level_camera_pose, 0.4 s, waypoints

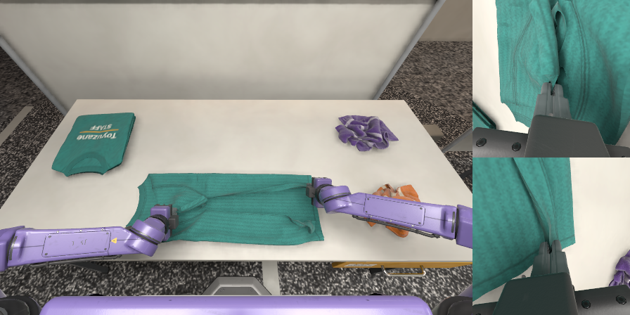R 284 701 364, 1 79 61, 1 -61 79, 4. L -220 682 257, 1 79 61, -1 61 -79, 4. Base. Head 0 54. Camera 1512, 0 81 58, 100 0 0
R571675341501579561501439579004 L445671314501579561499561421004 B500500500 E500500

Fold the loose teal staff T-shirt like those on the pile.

R571677340501576565501435576000 L445674312501576565499565424000
